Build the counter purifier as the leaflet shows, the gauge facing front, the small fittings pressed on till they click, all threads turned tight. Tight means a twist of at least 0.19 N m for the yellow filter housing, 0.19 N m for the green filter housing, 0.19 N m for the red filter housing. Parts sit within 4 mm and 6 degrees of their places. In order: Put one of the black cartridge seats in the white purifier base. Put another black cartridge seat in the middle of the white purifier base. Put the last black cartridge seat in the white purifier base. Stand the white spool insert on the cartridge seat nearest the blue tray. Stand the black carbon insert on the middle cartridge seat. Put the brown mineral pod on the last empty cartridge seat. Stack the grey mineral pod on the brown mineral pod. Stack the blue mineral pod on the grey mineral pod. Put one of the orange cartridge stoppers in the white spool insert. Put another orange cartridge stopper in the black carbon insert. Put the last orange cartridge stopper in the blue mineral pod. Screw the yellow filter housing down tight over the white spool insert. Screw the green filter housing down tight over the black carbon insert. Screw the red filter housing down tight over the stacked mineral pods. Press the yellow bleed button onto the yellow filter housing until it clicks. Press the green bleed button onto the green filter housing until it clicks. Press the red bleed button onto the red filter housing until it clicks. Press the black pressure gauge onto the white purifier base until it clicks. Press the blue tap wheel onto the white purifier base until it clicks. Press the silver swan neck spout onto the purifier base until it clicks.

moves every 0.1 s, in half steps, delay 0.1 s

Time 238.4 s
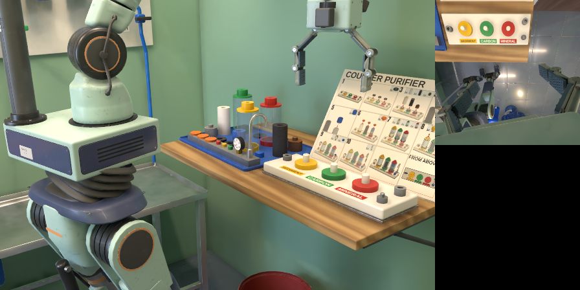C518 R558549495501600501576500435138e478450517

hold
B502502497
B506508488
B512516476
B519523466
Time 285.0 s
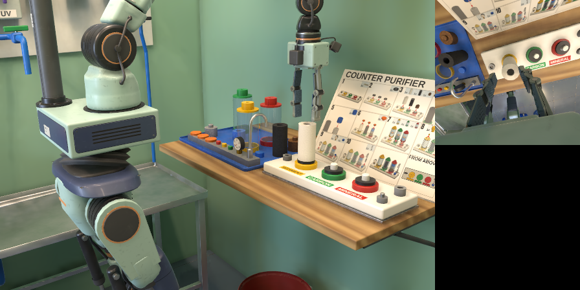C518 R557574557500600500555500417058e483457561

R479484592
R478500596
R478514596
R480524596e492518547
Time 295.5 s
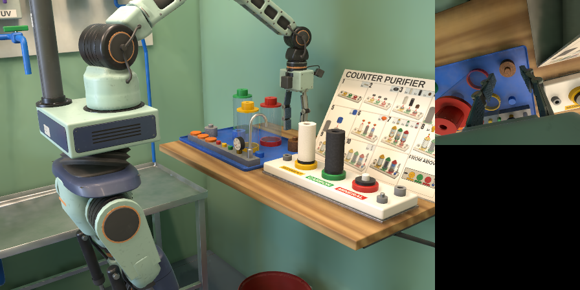C518 R560603616499600500554500416063e491485589

R500550500
R500532500
R500516500
hold
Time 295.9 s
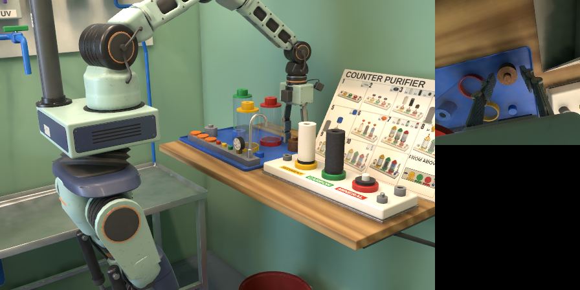C518 R560612615499600500554500416063e494491590

hold
R500500500500500500460
R500500500500500500460
R500500500500500500460
R500500500500500500460
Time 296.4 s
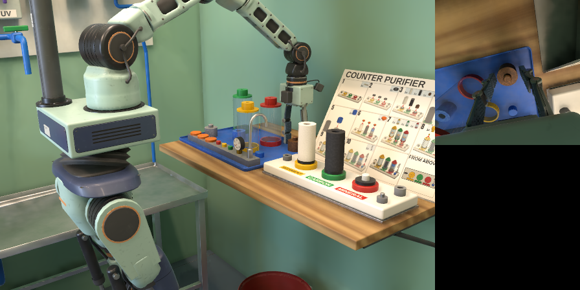C518 R560613616499600500554500416055e494491591

R500500500500500500460
R500500500500500500490
R500500500500500500490
R500500500500500500490
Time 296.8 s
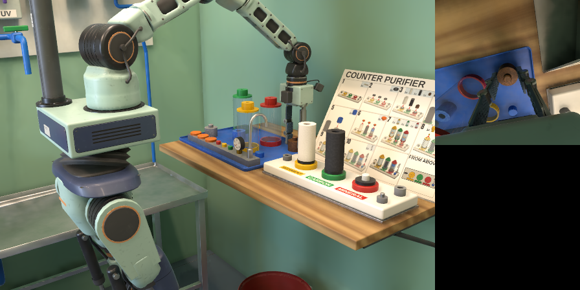C518 R560613615499600500554500416045e494491591

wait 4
R500482498
R500460494
R498434480
R495418464
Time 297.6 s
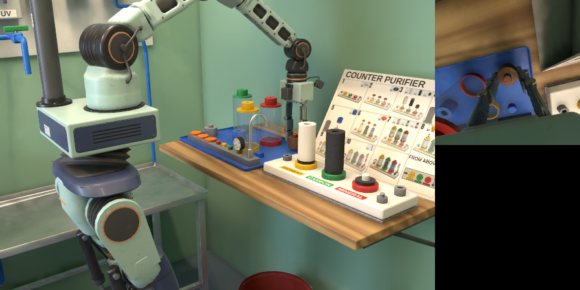C518 R560608615500600500554500416044e493488590

R496410446e474432470
R497414434e475438466
R500422426
R504430419
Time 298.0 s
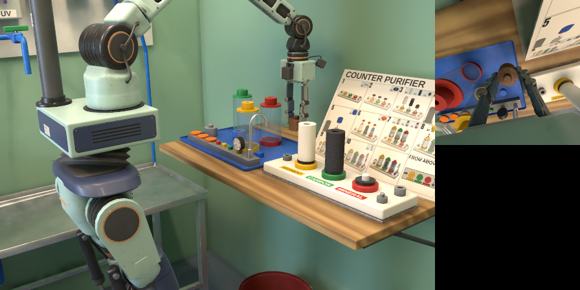C518 R559590604500600501554501416044e488474583

R509434411
R513442411
R519444408
R522448404
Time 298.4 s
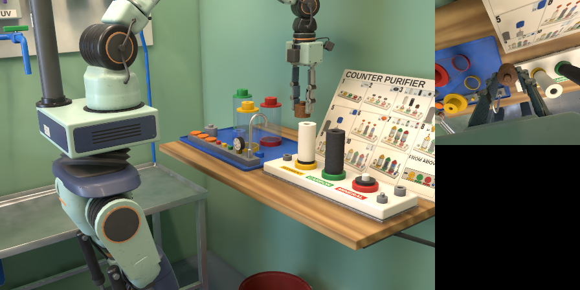C518 R561576586500600501555501416044e485465573

R526456404
R531462405
R534466403
R538472401
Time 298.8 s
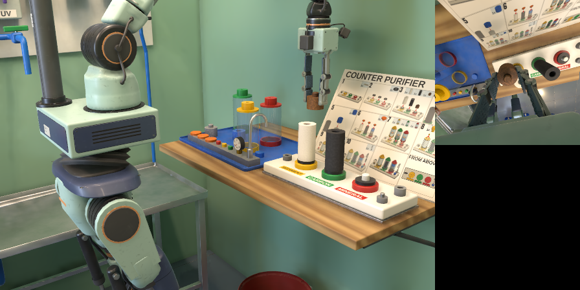C518 R566566565500600500555501416044e487461563

R540480398e529512466
R540490402e533518467
R540500400e537522461
R538512401e539528457
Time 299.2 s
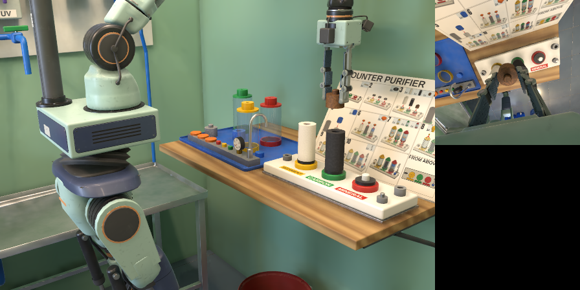C518 R575561544499600500555500416044e493463554

R534528403e541534459
R533544409500498498500
R526566422
R519582436
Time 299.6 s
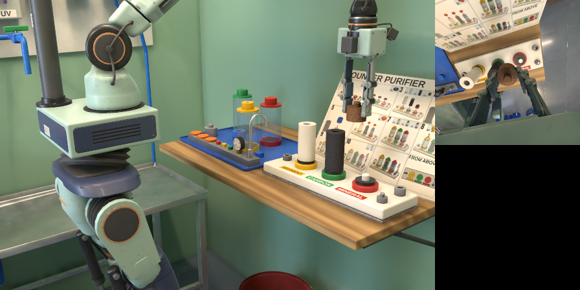C518 R582567523499600500555501417044e503470545

R513590459
R508590473
R503570488
R500546496
